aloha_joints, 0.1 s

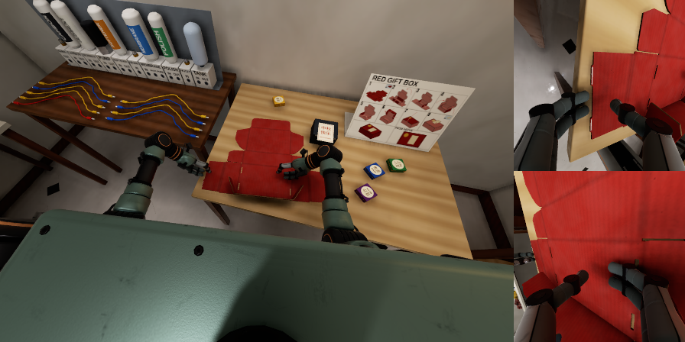R joints 13 -3 78 34 -90 91, 484 -70 28, 0 61 -79, 0 -79 -61, 27, tips 0 -24 145, 12 20 146, -12 20 146. L joints 8 25 79 55 -91 85, 453 296 25, 0 -50 -86, 0 -86 50, 29, tips 0 24 145, 12 -22 146, -12 -22 146. Torso joints 757. Base. Camera 111 9 739, 46 5 -88, 12 -99 0
[0.144, 0.441, 1.380, 0.960, -1.585, 1.484, 0.23, 0.000, 0.024, 0.145, 0.012, -0.022, 0.146, -0.012, -0.022, 0.146, 0.219, -0.057, 1.359, 0.601, -1.567, 1.588, 0.22, 0.000, -0.024, 0.145, 0.012, 0.020, 0.146, -0.012, 0.020, 0.146, 0.757, 0.000, 0.000, 0.000]

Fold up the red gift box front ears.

[0.143, 0.416, 1.390, 0.935, -1.588, 1.496, 0.24, 0.000, 0.024, 0.146, 0.012, -0.022, 0.146, -0.012, -0.023, 0.147, 0.224, -0.054, 1.317, 0.611, -1.541, 1.567, 0.40, 0.000, -0.024, 0.146, 0.012, 0.043, 0.150, -0.012, 0.042, 0.149, 0.755, 0.000, 0.000, -0.001]
